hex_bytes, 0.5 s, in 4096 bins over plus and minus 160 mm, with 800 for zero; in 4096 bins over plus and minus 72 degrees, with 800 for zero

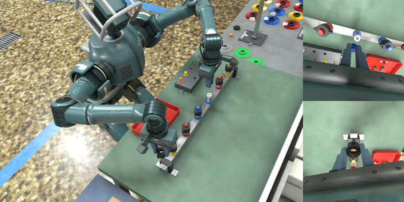R -57 832 510, 0 100 0, -93 0 36, 31. L 150 834 826, 0 100 1, -55 1 -83, 12. Base. Camera 986, -8 74 67, 99 11 0

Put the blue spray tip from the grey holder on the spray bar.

800800800800800800FEE8498718C1800800800EAD800800800
